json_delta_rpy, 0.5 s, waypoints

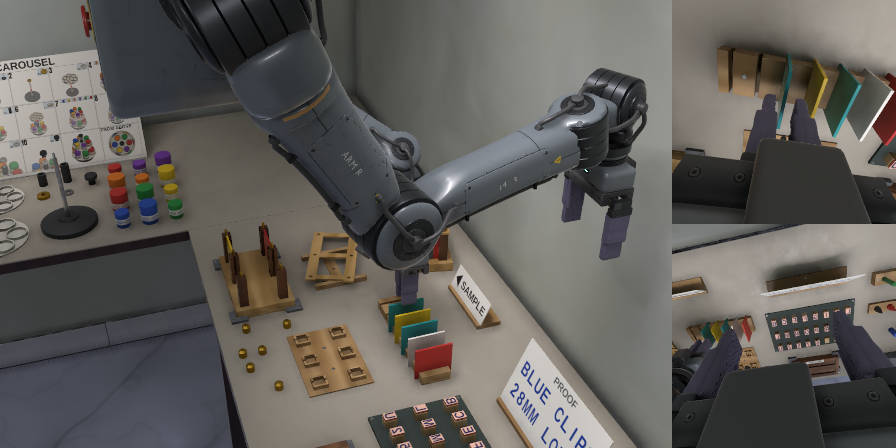R 546 -97 368, 0 0 -100, 0 -100 0, 94. L 377 193 85, 0 0 -100, 0 -100 0, 18. Base. Camera -82 -958 1035, 23 81 -54, 96 -29 -3

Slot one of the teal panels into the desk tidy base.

{"left": {"position": {"x": 0.2, "y": -0.5, "z": -25.9}, "rotation": {"roll": 0.0, "pitch": 0.0, "yaw": -0.8}}, "base": {"forward": -0.1, "left": -0.1, "turn_left": 0.0}}
